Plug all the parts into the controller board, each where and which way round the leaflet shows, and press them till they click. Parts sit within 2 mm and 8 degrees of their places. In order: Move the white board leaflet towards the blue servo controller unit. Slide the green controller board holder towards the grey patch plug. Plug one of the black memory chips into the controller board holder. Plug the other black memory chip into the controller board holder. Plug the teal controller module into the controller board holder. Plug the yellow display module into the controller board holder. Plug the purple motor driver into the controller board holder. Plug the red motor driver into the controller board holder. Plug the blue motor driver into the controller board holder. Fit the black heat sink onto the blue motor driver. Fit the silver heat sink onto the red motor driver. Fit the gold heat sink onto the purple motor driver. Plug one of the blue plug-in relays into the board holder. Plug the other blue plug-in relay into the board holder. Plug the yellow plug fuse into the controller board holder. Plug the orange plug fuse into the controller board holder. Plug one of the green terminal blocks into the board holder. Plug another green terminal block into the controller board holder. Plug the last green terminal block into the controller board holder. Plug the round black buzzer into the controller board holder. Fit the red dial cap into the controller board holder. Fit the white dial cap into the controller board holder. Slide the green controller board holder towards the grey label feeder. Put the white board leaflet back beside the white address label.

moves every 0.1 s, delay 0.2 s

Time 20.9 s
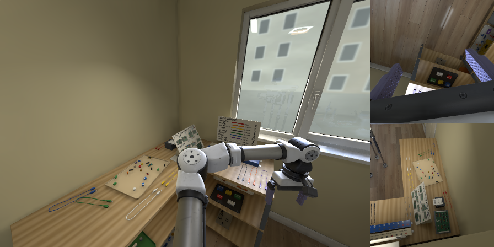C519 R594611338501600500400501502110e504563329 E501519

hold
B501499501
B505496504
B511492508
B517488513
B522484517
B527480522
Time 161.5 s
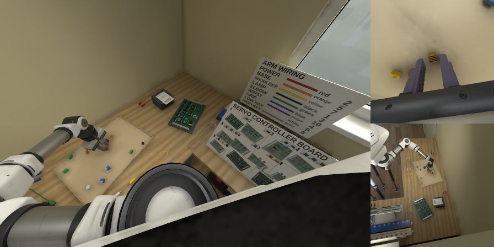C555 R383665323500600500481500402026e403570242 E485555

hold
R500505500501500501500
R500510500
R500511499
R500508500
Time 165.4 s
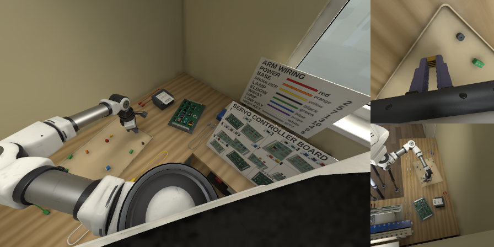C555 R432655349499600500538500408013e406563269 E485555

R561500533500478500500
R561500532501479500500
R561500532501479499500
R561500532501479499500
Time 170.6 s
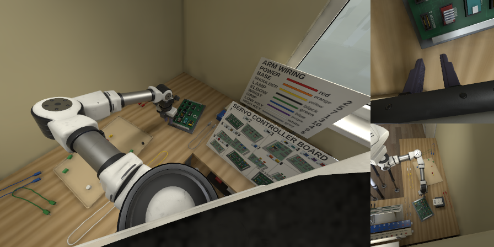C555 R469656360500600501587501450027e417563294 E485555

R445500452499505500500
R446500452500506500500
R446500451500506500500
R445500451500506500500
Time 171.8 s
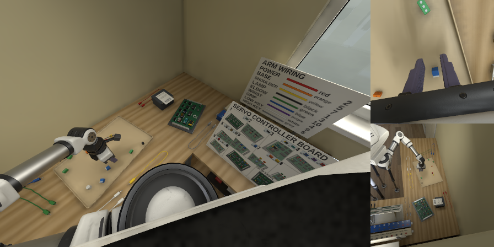C555 R403656302500600501572501431027e409554223 E485555

R491512493
R497514497
R500513500
R500510501
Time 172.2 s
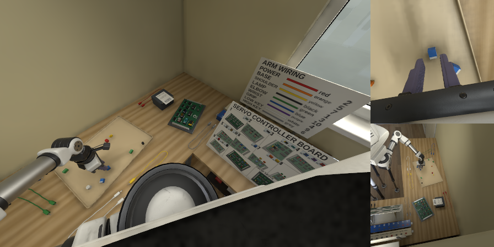C555 R394660295500600501570501429027e410556218 E485555

R500505501
hold
hold
R501505499
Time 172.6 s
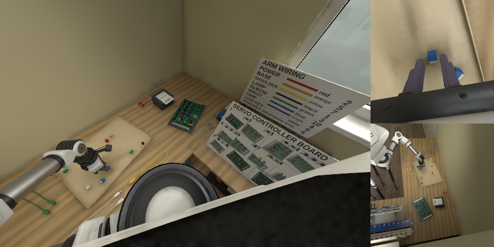C555 R394663295500600501570501429027e409558218 E485555

R501511499499499500500
R501512500
R500509500
hold
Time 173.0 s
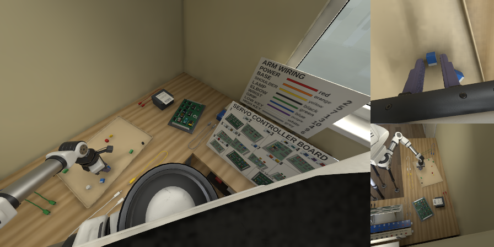C555 R394666295500600500571500429027e409559219 E485555

hold
hold
R500500501500500500472
hold
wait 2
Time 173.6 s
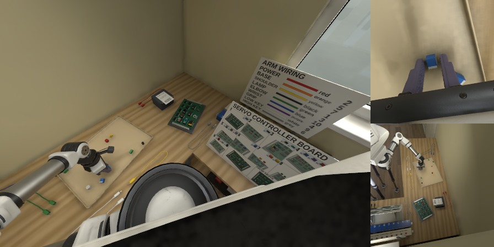C555 R394668295500600500571500429027e408560220 E485555

hold
hold
R500499499
R500496500
R500492500
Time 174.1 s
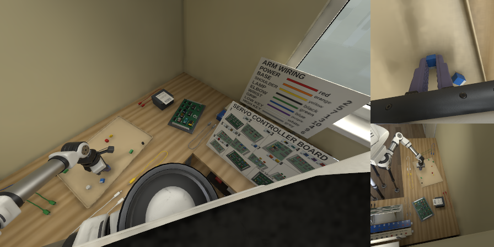C555 R394668295500600500571500429014e408560220 E485555

R500489500
R500489500
R500491500
R500494500
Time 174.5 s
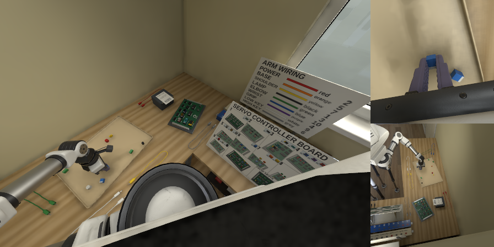C555 R394664295500600500571500429014e409559219 E485555

hold
hold
hold
R504495504
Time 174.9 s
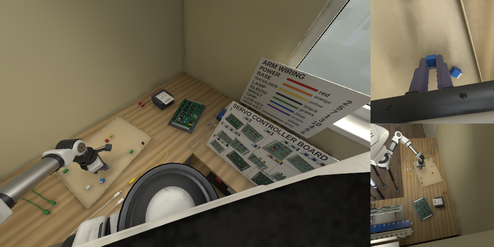C555 R394662295500600500571500429014e409557219 E485555

R510490510500499500500
R519484519500498500500
R528483528500498500500e496493518
R539486538500497500500
R547492546500496500500
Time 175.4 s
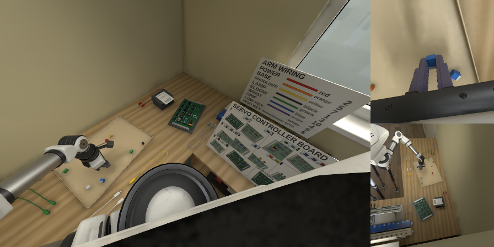C555 R400658300500600500572500431014e409554223 E485555

R551497550500495500500
R552499552500495500500
R552500552500495499500
R552500552500495500500
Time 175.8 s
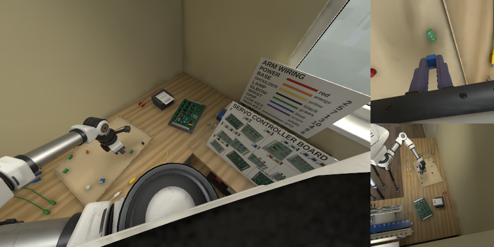C555 R419655319499600500576500435014e405555243 E485555

R552500552501495500500
R553500553501495500500
R553500553501495500500
R552500552500495500500
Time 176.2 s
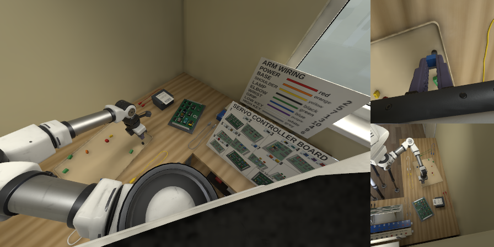C555 R440655340500600500581500441014e407558269 E485555

R552500552500496500500
R552500552500496500500
R553500553501495500500
R553500553501495500500
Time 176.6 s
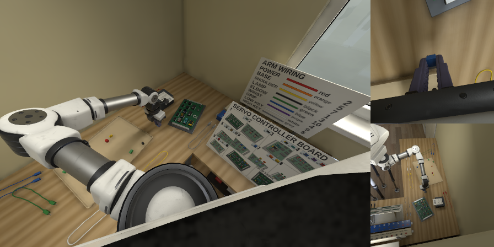C555 R459655359500600499584500446014e414562289 E485555

R552500553501495500500
R551500552501495500500
R548500548501496500500
R542500542501496500500
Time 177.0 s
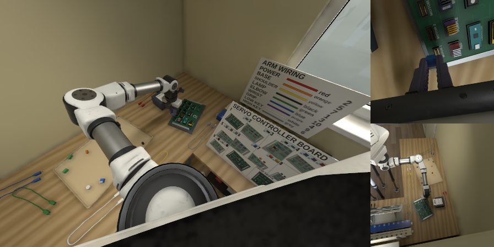C555 R484655383500600499588500453014e435568316 E485555

R532501533501497500500
R522502524501498500500
R512505514501499500500
R505508506
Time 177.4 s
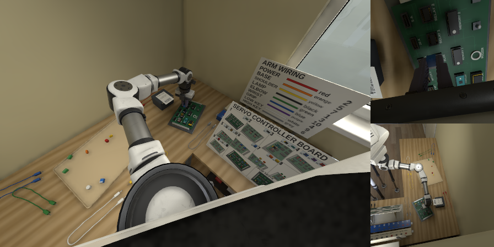C555 R499655397500600499590499457014e449572326 E485555

R500508501
R499506500
R500504500
hold
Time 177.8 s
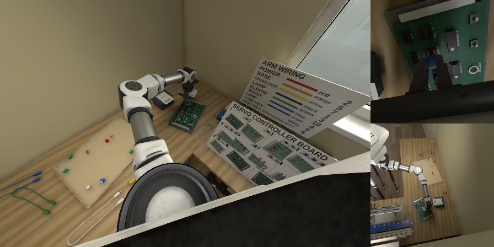C555 R502658401500600500591500458014e453575328 E485555

R500500500
hold
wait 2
R500502501
R500504501
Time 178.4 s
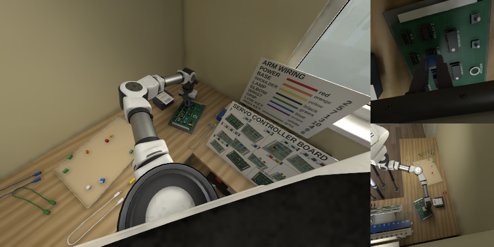C555 R502659401500600500591500458014e453575329 E485555

R500506501
R500505500
R500505500
R500506500
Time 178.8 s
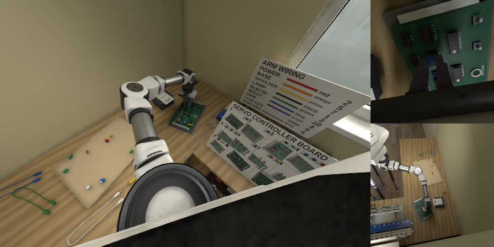C555 R502660401500600500591500458014e454576329 E485555

R500508500
R500509500
R500511500
R499513500
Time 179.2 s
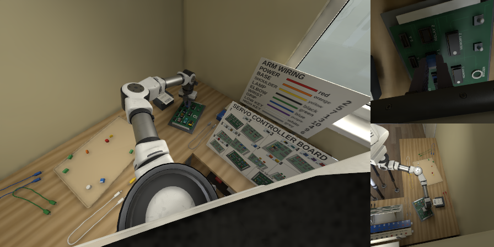C555 R502661402501600501591500458014e454577329 E485555

R500513500
R500513500
hold
hold
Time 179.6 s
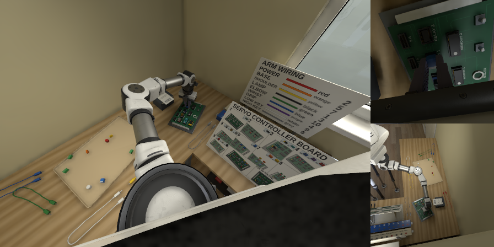C555 R502662402500600500591500458014e454577330 E485555

R500504500
R500499500
R500498500
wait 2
R500498500500499500514
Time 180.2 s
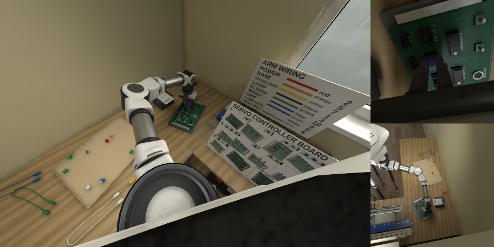C555 R502662401500600500591500458014e454577329 E485555

R500498500500499500507
R500498500500500500500
hold
hold
hold
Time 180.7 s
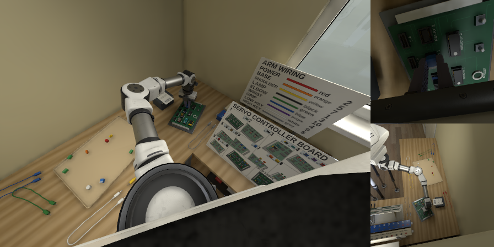C555 R502662401500600500591500458021e454576329 E485555

R500498500
R500494500
R497490497
R492488492500499500500
R484489482500498500506
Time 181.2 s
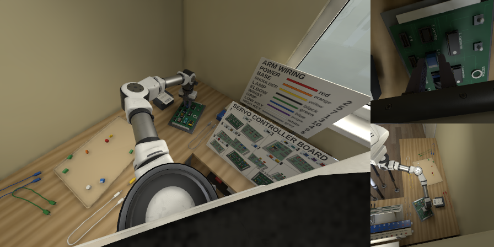C555 R502661401500600500591500458021e454576329 E485555

R476493472500496500500
R466498462500495500500
R458500453500494500500
R453500447499494499500
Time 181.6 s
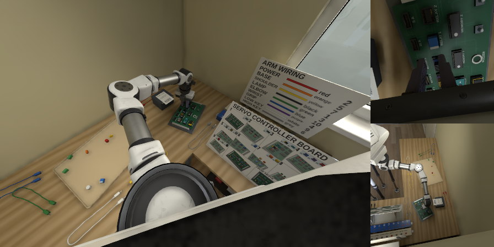C555 R496656394500600501592500461021e445571324 E485555

R451500444499494499500
R450500444499494500500
R450500444499493500500
R451500444499493500500
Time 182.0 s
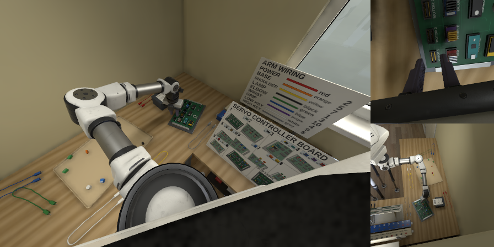C555 R478656374501600501595500468027e426565307 E485555

R450500444499493500500
R451500444499494500500
R451500445500494500500
R451501445500493500500e486490432
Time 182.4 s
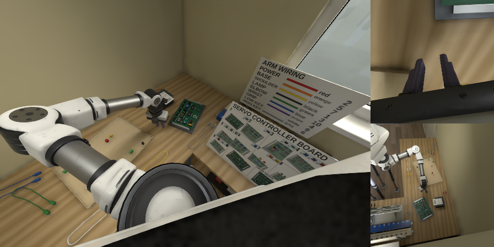C555 R458656352500600501597500478027e412559283 E485555

R451501444499493500500e491491431
R451500444499493500500
R451499445500494500500
R451500445500494500500
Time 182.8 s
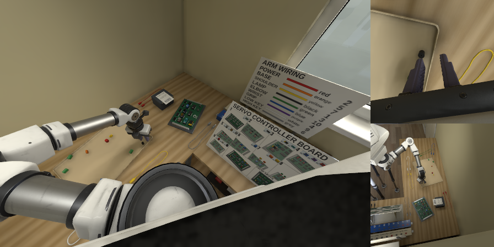C555 R435656326500600501599500488027e405553249 E485555

R450501445499493500500
R451501446499493500500
R452500447500494501500e516507442
R455500450500494501500e516514447
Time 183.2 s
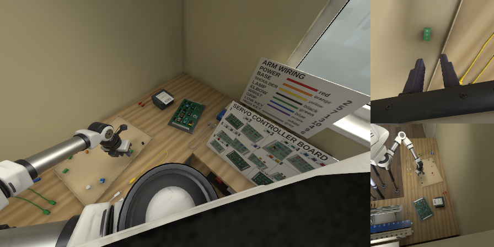C555 R414656304500600501600500497027e410550224 E485555

R461500456500495500500
R470502467499496500500
R480506477
R488510487500498500500
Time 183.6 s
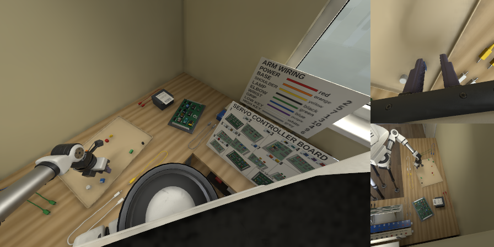C555 R399656286500600501600500504027e415553208 E485555

R495513495
R499514499
R500512501
R500508501
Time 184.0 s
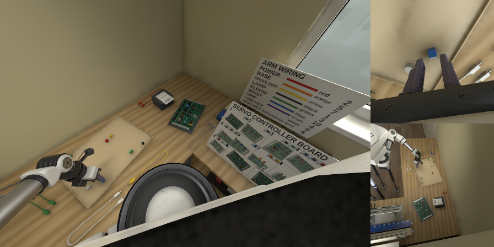C555 R393661279500600501600500507027e416556205 E485555

hold
hold
hold
R500505499
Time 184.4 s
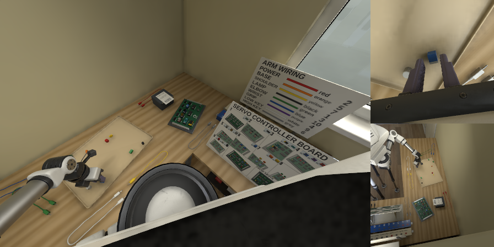C555 R393663279500600501600500507027e415557205 E485555

R501511499499499501500
R501512499
R500508500
R499504500
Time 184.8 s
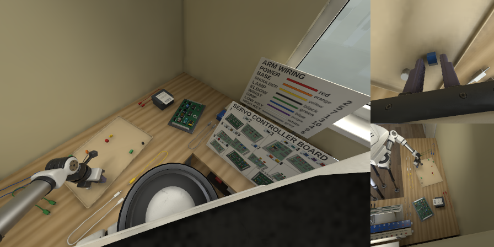C555 R393666279499600500600501508027e415558206 E485555

hold
hold
R500500500500500500473
hold
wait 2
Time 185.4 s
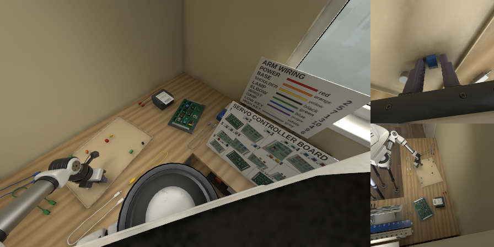C555 R393668279499600500600501508027e414560206 E485555

hold
hold
hold
R500497500
R500494500
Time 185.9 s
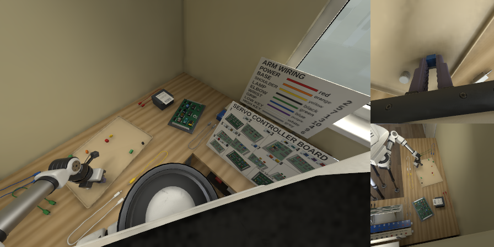C555 R393668279499600500600501508014e414560206 E485555

R500491500
R500489500
R500490500
R500492500
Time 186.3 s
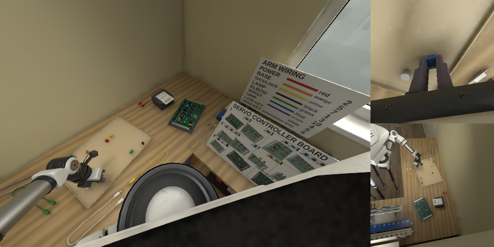C555 R393664279499600500600501508014e415557206 E485555

hold
hold
R500500500
hold
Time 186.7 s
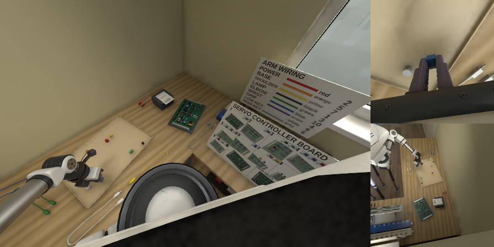C555 R393662279499600500600501508014e415556206 E485555

R501499500
R504495504
R508490509500501500500
R516485519500502500500
R524483529500503500500
R534486539500505500500
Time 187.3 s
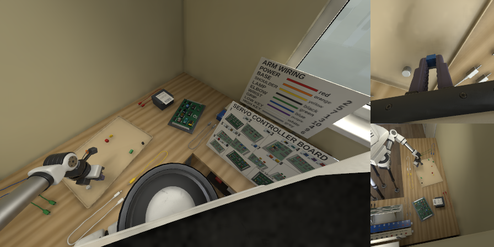C555 R396659283499600500600501507014e415554208 E485555

R540492547500506499500
R545497552500506499500
R546499554500506499500
R547499554500506500500
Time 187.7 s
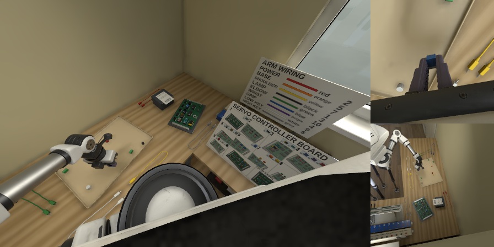C555 R412655301499600500600501499014e409552222 E485555

R547500554501506500500
R547500554501506500500
R546500554500506500500
R546500555500506500500
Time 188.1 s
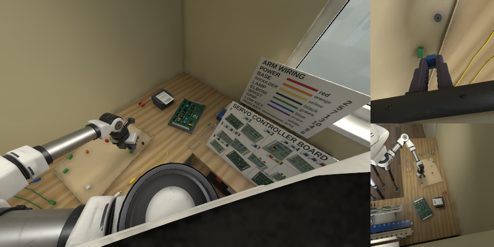C555 R431655323499600500600501491014e405556247 E485555

R546500555501506500500
R546500554501506500500
R547500554500507499500
R547500555500507499500
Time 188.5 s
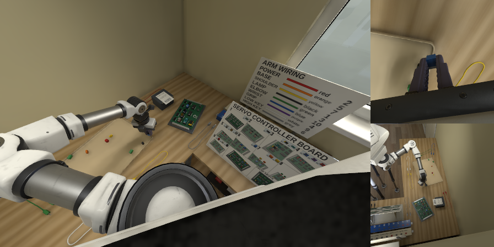C555 R450655345500600500598501482014e408560274 E485555

R547500555501506500500
R546500554501506500500
R547500555501506500500
R546500555501506500500
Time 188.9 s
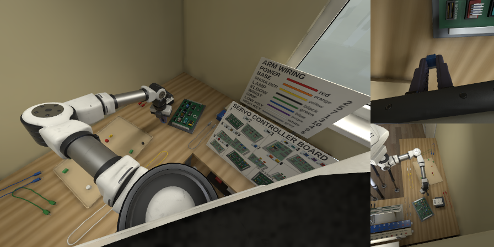C555 R467655365500600500597500475014e416564293 E485555

R547500555501506500500
R546500555501506500500
R545500554501506500500
R541499549501506500500
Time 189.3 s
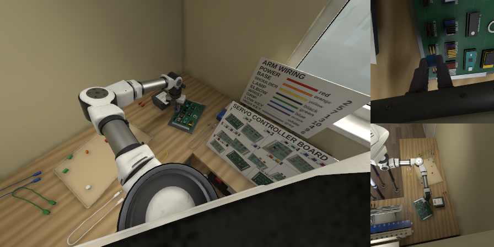C555 R487655387501600500594499467014e433570314 E485555

R535500542501505500500
R526501533501504500500
R518503523
R509505513
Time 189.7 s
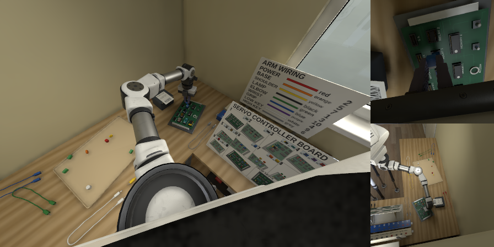C555 R503655406501600499591499459014e455575329 E485555

R503507506
R500508502
R500507500
hold
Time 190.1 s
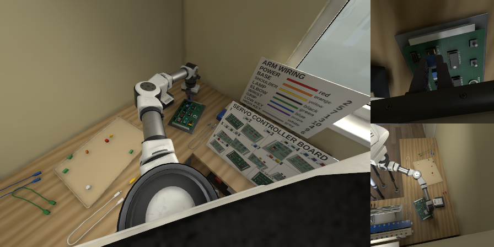C555 R507658410501600500591499458014e464579333 E485555

R499501500
hold
hold
R500502500500501501500
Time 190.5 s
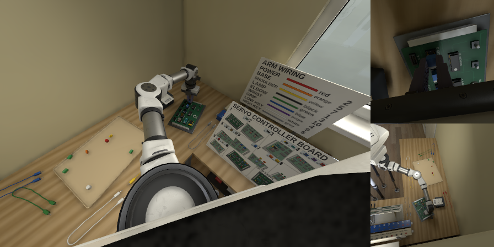C555 R507659410501600500591499458014e464579333 E485555

R500504500
R500506500
R499506500
R499506500
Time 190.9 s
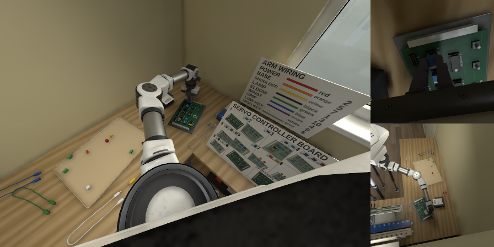C555 R507660410500600500591500458014e465579333 E485555

R500507500
R500508500
R500510500
R500512500
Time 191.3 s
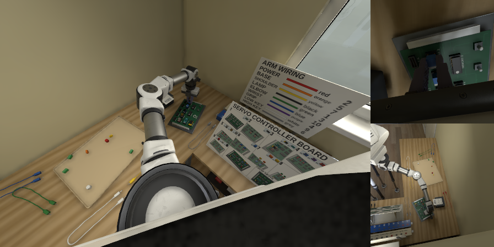C555 R507661411500600500591500458014e465581333 E485555

R500514500
hold
hold
R500505500
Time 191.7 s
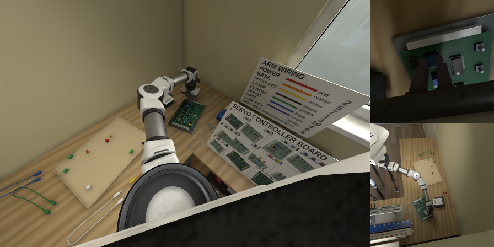C555 R507662411500600500591500458014e465582334 E485555

R500500500
R500499500
hold
hold
R500499500500500500515
